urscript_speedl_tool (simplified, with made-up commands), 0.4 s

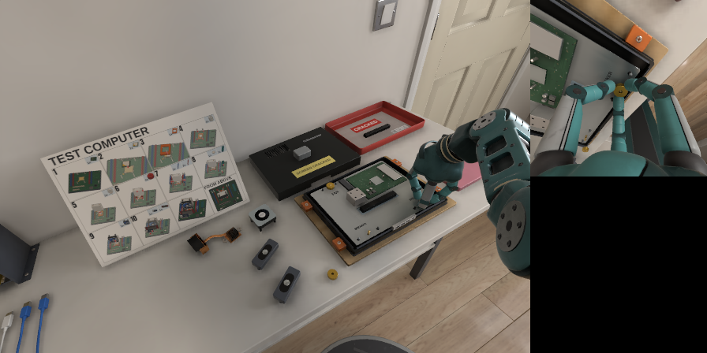R 332 519 432, 0 100 0, 44 0 -90, 18, tips 0 -15 152, 17 10 152, -15 9 152. Base. Camera 559, -9 67 74, 99 13 0

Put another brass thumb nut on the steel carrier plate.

speedl(in_tool([0.002, 0.009, -0.027, 0.00, 0.00, 0.00]), a=5)
rq_move(217)
set_thumb([0.000, -0.007, -0.002])
set_index([0.005, 0.005, -0.001])
set_middle([-0.007, 0.005, -0.001])
set_base([0.000, 0.000, 0.000])
